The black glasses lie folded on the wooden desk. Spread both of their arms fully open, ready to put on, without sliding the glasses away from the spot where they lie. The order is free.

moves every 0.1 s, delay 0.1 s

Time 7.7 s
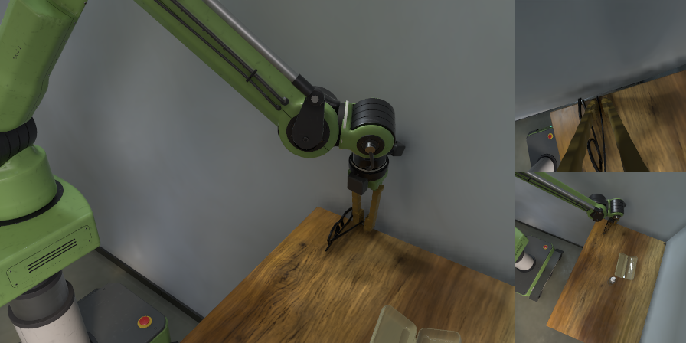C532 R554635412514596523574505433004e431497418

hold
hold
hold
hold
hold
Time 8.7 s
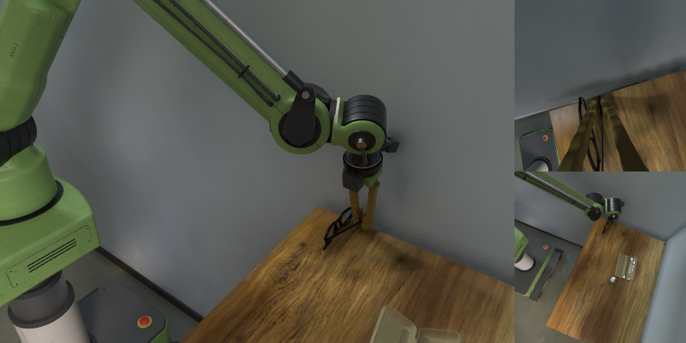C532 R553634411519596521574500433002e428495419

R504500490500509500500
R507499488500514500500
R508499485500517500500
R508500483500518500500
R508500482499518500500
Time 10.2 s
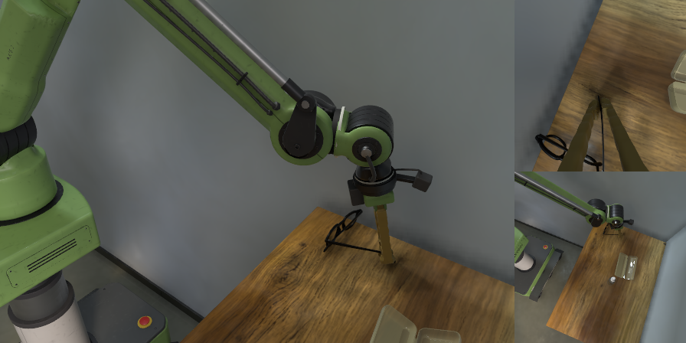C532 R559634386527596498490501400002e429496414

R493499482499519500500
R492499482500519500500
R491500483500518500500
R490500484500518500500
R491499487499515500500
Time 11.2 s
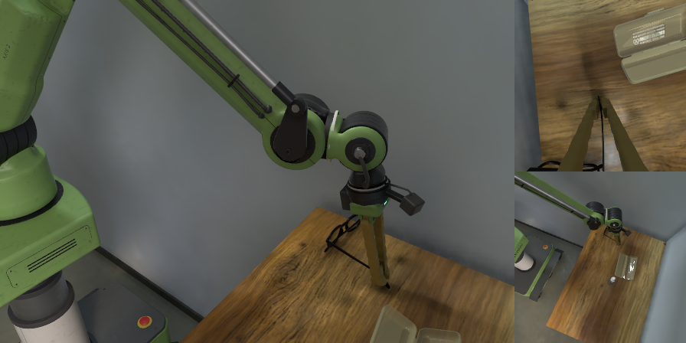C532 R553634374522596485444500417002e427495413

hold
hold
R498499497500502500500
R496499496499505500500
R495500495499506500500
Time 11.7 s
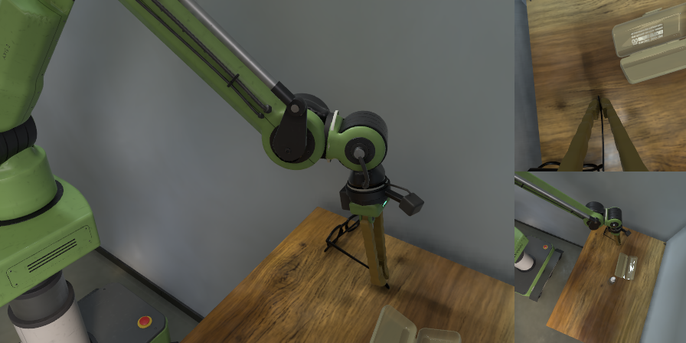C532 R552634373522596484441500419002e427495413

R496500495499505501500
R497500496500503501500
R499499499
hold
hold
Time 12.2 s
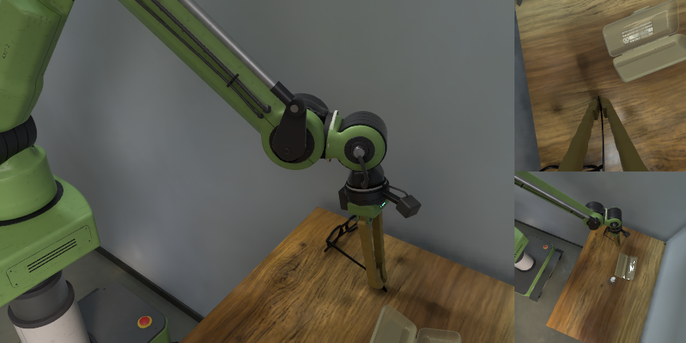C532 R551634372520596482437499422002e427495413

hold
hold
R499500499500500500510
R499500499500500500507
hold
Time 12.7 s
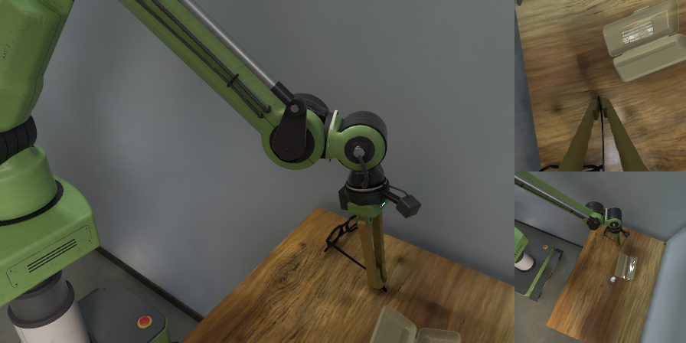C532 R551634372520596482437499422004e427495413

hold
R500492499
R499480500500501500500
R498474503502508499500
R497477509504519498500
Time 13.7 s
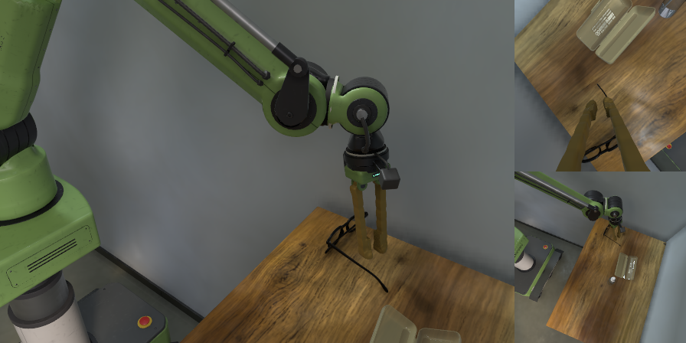C532 R549623380516597483407509464013e421490417

R495499514506529497500
R495499515506529498500
R495499515505529498500
R495500514505529498500
R495500514505529498500
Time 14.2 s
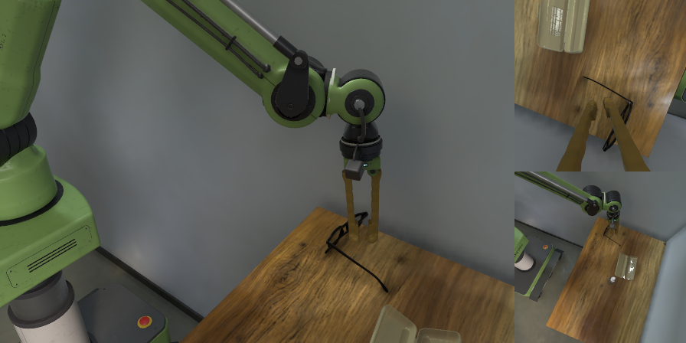C532 R547623388513598484403515519013e420489420

R495501514505528498500
R495501515504529498500
R496500513504526498500
R497500510503521498500
R497500506502514499500
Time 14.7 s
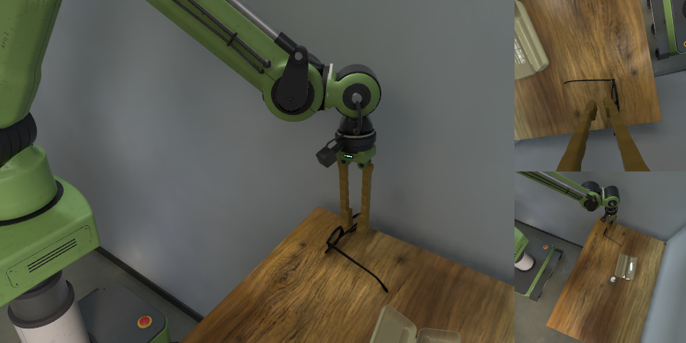C532 R545624396509599486426516565013e420489423

hold
hold
hold
R500501499
R500503500
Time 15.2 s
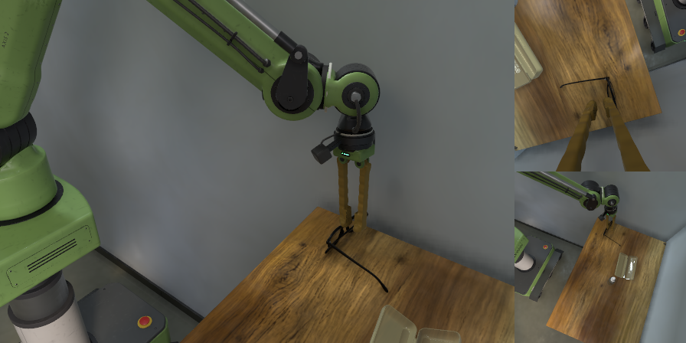C532 R544624397509599487432516571013e420489423

R500505500
R500505499
R500505499
R499505499
R499505499
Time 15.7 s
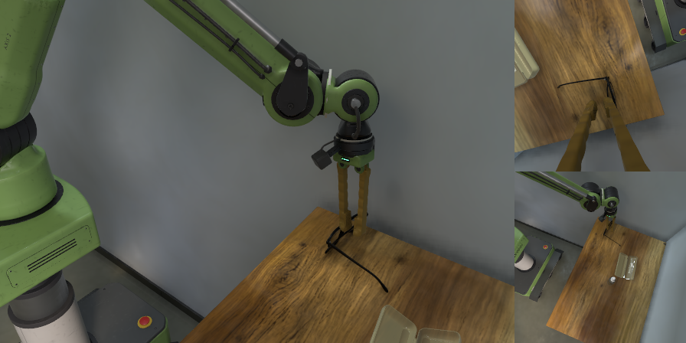C532 R544627398509599487432516571013e421490423

R499504499
R499504499
R500505499
R500504499
R499499499
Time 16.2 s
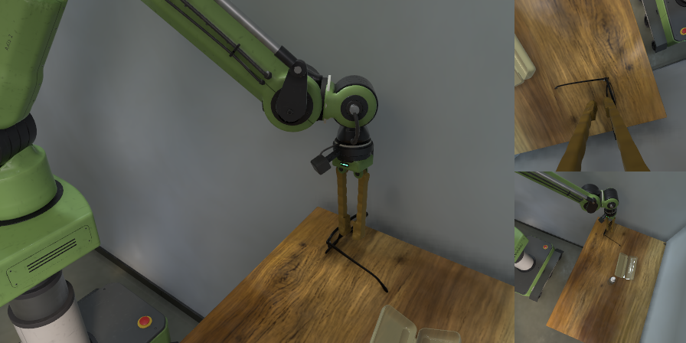C532 R544629397509599487432516571013e423491423

hold
hold
hold
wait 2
R500500500
hold
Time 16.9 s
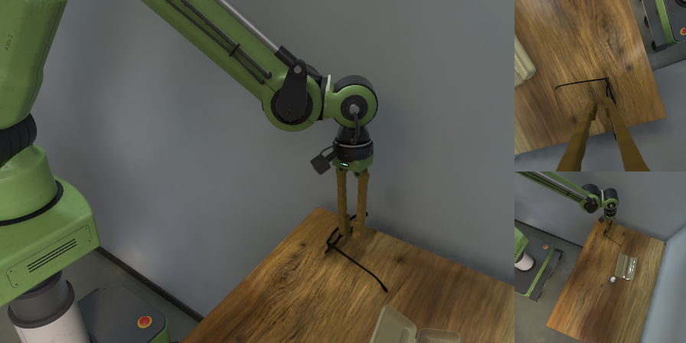C532 R544629398509599487432516571013e423490423

R500500499
R501500498500498500500
R504500496500494500500
R507501495500489500500
R509501494500485500500
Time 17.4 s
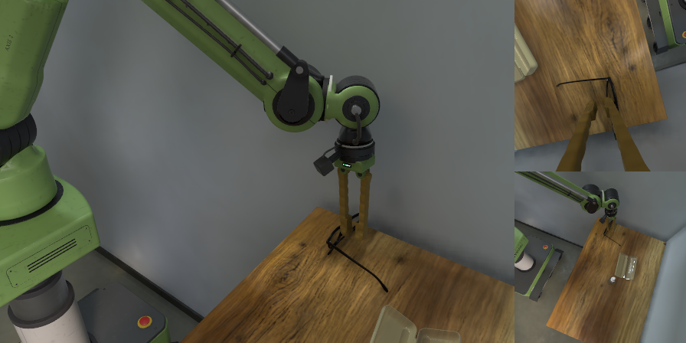C532 R546629397510599488426515565013e424491422

R510500494500484500500
R510500494500484500500
R510500495500484500500
R509500496500486499500
R505500498500493499500
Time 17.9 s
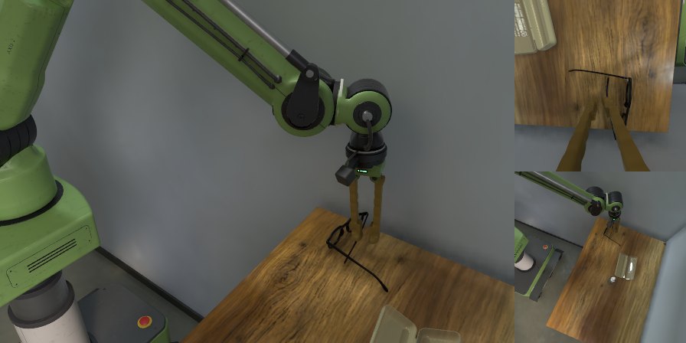C532 R551629394513599491410515541013e426493420

hold
hold
R499498500500500500500
R498497501
R495498506499500498500
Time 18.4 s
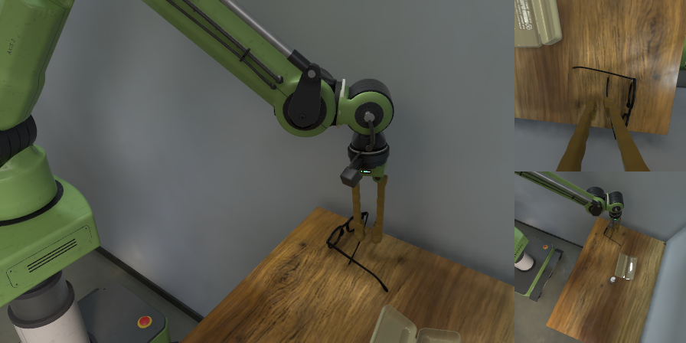C532 R552629395513599491409515539013e426493420

R493500510499501496500
R494503508
R498506503
R500507500
R499505500
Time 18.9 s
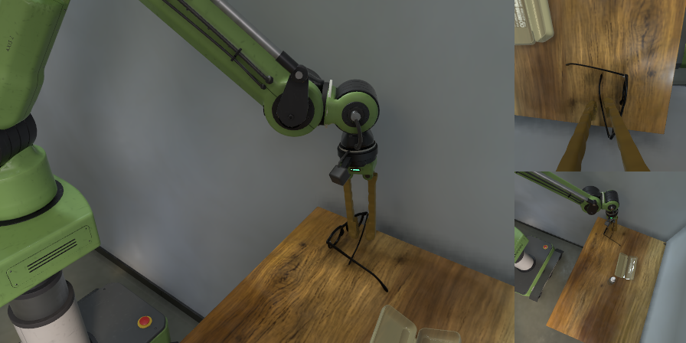C532 R550631398516598490410519540013e424492422

R499503499
hold
R499499499500500500487
hold
hold
hold
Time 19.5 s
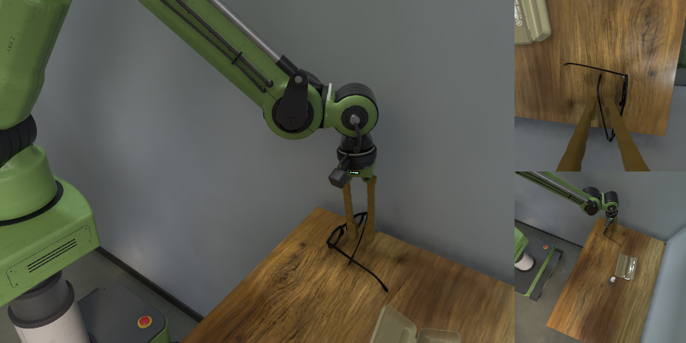C532 R550632398516598490410519540010e425492422

hold
hold
R500500499
hold
hold
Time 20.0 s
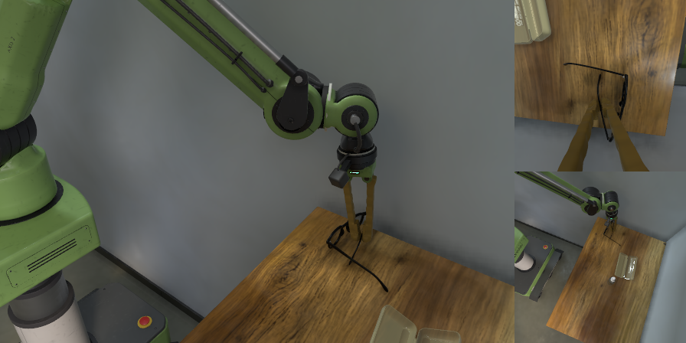C532 R550632398516598490410519540002e425492422

hold
R502499498500495499500
R505498497500490499500
R508499497500485499500
R510499498499482499500
R510499498499482498500
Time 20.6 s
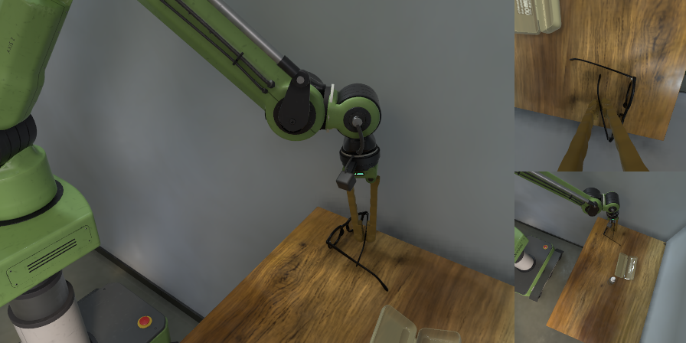C532 R552631397518598492406520527002e425492421

R510499498500482498500
R511500499501481498500
R511500500500481498500
R510500501500481498500
R510499502500481499500
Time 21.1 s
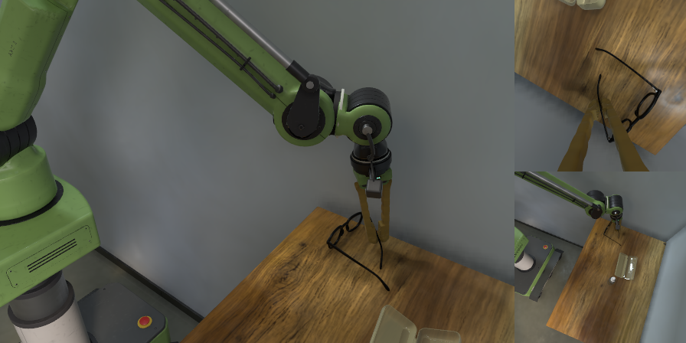C532 R559631397523597499403522489002e428495419

R511499503501482499500
R510499504501482498500
R509500504501481498500
R509500505501481498500
R509500506501482498500
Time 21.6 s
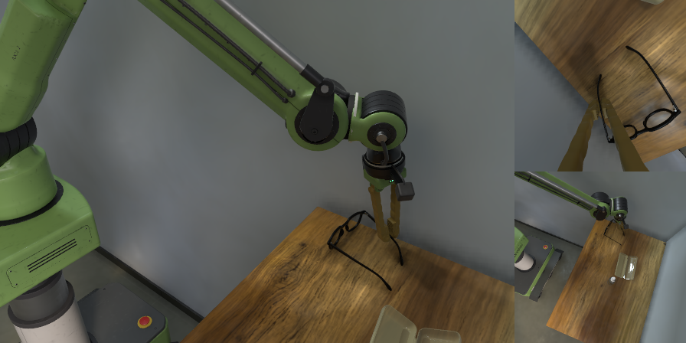C532 R564631400523597508412524459002e431498417

R509499507501482499500
R508499507501481499500
R507499508501481499500
R506499507501485499500
R504500505501489499500
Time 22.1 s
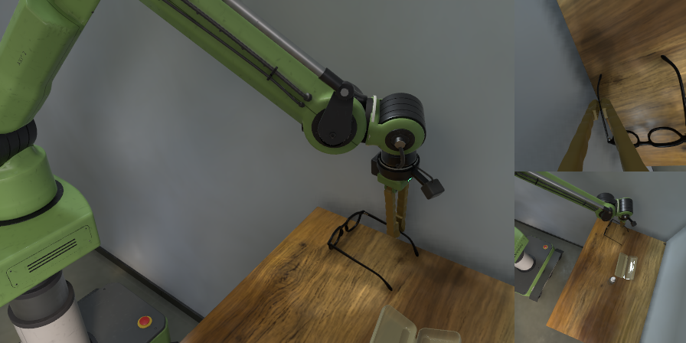C532 R569631404520596517432526432002e435502416

R502499503501493499500
R500499500
hold
hold
R499499499500500500510
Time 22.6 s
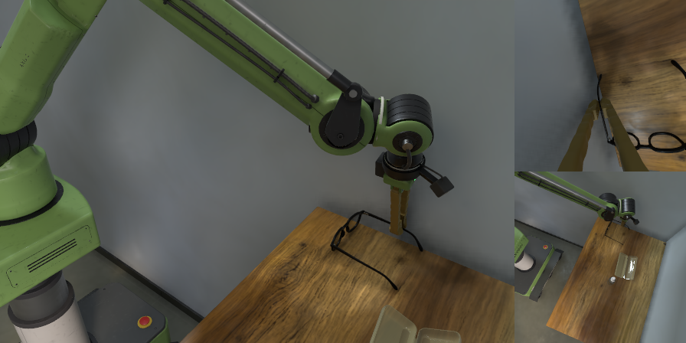C532 R570631405519596520440527425002e437503416

R500499499500500500507
hold
hold
R499499499
R498494498
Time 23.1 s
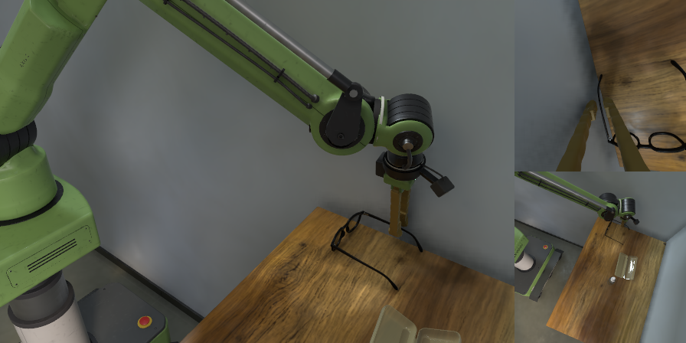C532 R570631405519596520440527425013e437503416

R497487497
R496479496
R495473494500500500540
R492465490500500500540
R489460487500500500540
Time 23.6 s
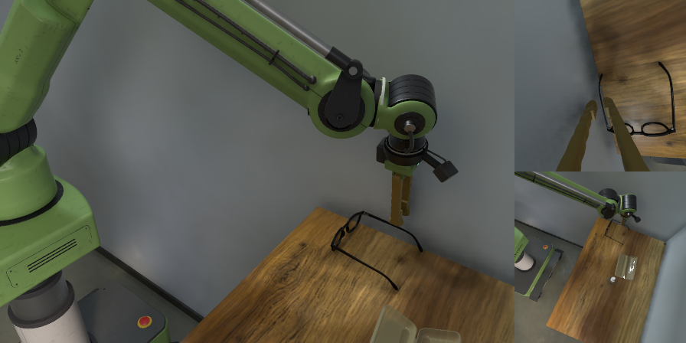C532 R568619403519596520440527425016e431498416

R486460483500500500539
R485462481
R486469483
R489478486
R494489492
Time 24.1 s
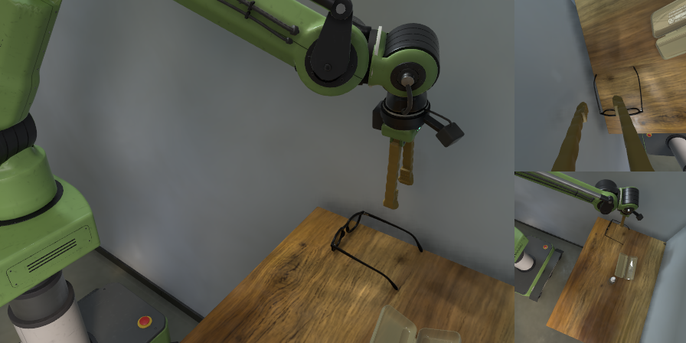C532 R561602395519596520440527425054e422491415

R497496497
hold
R499499499
hold
hold
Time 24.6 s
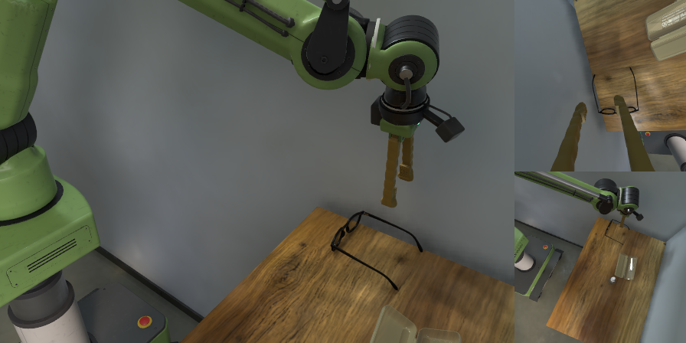C532 R560600394519596520440527425055e420490415

hold
hold
hold
hold
hold
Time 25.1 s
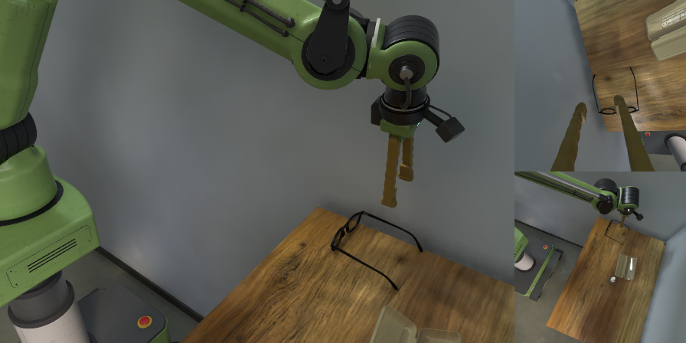C532 R560600394519596520440527425055e420490415

done
